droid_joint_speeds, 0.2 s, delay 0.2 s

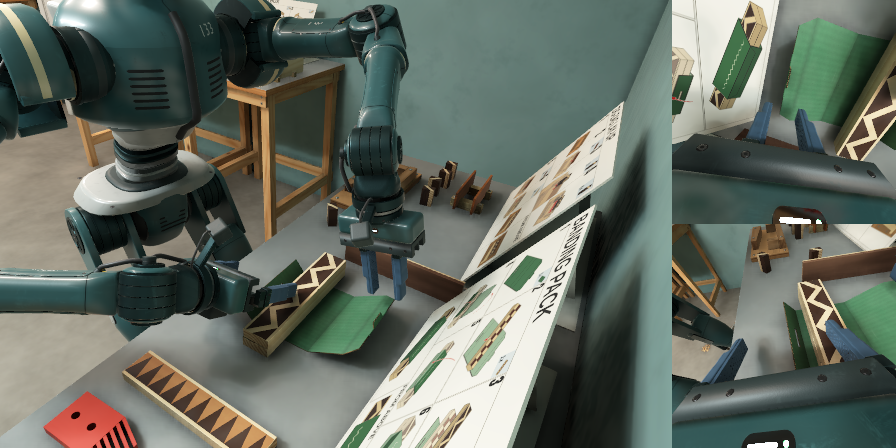R joints 43 51 -61 104 -62 54 -78, 399 -70 41, -10 88 -47, 98 16 10, 110. L joints 102 6 -117 69 -81 66 -20, 575 24 75, 22 3 -97, -96 -16 -22, 34. Torso joints 383. Base. Camera 824 -413 500, -53 65 -54, 75 66 6

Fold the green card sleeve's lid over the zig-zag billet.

[0.00, 0.00, 0.00, 0.00, 0.00, 0.00, 0.00, 0.00, -0.16, -0.05, 0.05, -0.23, 0.13, 0.08, -0.20, 0.57, 0.000, 0.000, 0.000, 0.00]
